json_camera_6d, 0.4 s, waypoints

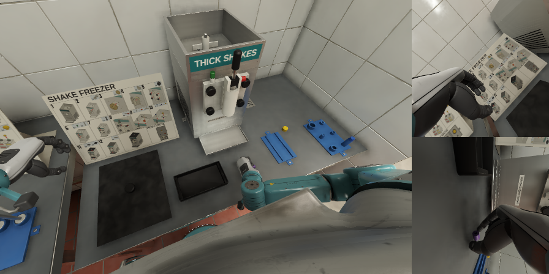R 201 128 653, 62 13 77, -47 -72 50, 16, tips 16 25 124, 15 69 126, 7 44 74. L -392 61 414, -6 29 96, 17 95 -28, 36, tips 16 -21 124, 24 -72 125, 6 -72 125. Base. Camera 1343, 0 -57 -82
{"right": {"position": [0.201, 0.128, 0.653], "rotation": [-0.624, 0.678, 0.388, -0.474, -0.723, 0.502], "gripper": 0.016, "thumb": [0.016, 0.025, 0.124], "index": [0.015, 0.069, 0.126], "middle": [0.007, 0.044, 0.074]}, "left": {"position": [-0.392, 0.061, 0.414], "rotation": [0.983, -0.150, 0.104, 0.173, 0.945, -0.277], "gripper": 0.036, "thumb": [0.016, -0.021, 0.124], "index": [0.024, -0.072, 0.125], "middle": [0.006, -0.072, 0.125]}, "base": [0.000, 0.000, 0.000]}

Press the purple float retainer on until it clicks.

{"right": {"position": [0.201, 0.125, 0.651], "rotation": [-0.716, 0.649, 0.257, -0.475, -0.723, 0.502], "gripper": 0.017, "thumb": [0.016, 0.025, 0.124], "index": [0.015, 0.069, 0.126], "middle": [0.007, 0.044, 0.074]}, "left": {"position": [-0.392, 0.061, 0.414], "rotation": [0.983, -0.150, 0.104, 0.173, 0.945, -0.277], "gripper": 0.036, "thumb": [0.016, -0.021, 0.124], "index": [0.024, -0.072, 0.125], "middle": [0.006, -0.072, 0.125]}, "base": [0.000, 0.000, 0.000]}
